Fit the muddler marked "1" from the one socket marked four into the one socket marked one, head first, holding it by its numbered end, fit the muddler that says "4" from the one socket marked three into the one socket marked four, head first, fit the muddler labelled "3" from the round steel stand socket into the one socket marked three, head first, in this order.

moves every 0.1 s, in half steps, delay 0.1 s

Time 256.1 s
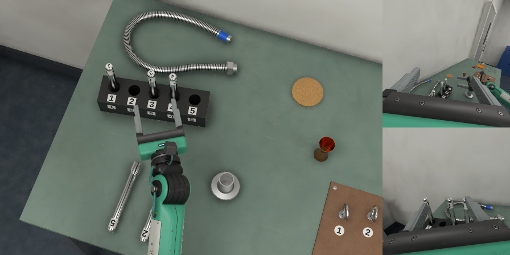C569 R475853401482502598598500518080e478877258 L392797404595508531531502405110e316850319

hold
hold
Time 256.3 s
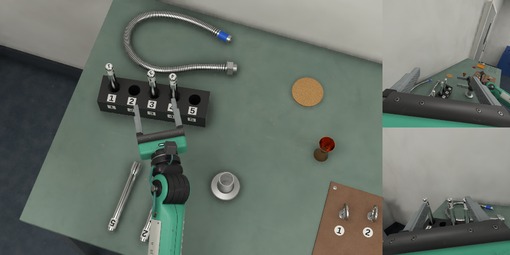C569 R475853401482502598598500518080e478877258 L393797404595508531531502405110e316850319

hold
hold
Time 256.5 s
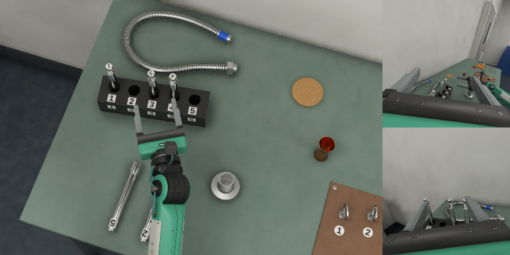C569 R475853401482502598598500518080e478877258 L393797404595508531531502405110e316850319

hold
hold
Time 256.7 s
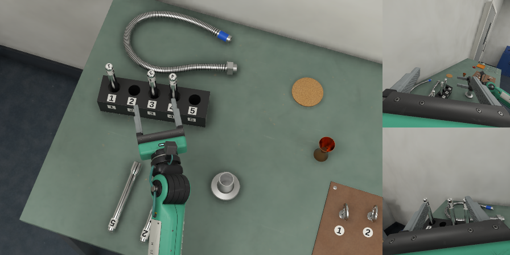C569 R475853401482502598598500518080e478877258 L393797404595508531531502405110e316850319

hold
hold
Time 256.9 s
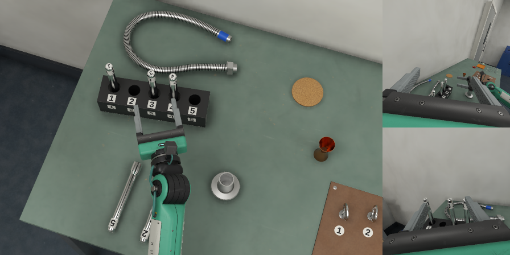C569 R475853401482502598598500518080e478877258 L393797404595508531531502405110e316850319

done
